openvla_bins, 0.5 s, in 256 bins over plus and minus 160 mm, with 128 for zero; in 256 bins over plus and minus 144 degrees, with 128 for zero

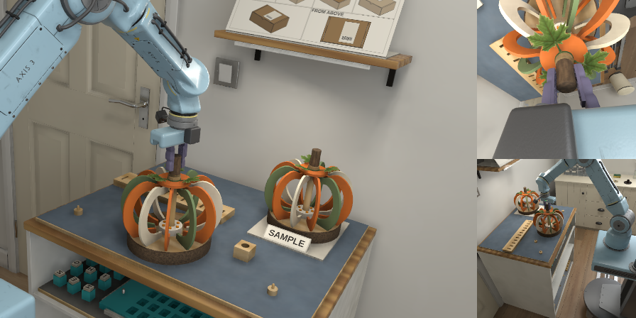R -136 8 1080, -12 93 34, -62 20 -76, 25. Base. Camera 610, 12 -93 -34

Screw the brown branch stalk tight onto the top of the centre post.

131 132 119 122 178 146 67 128 128 128
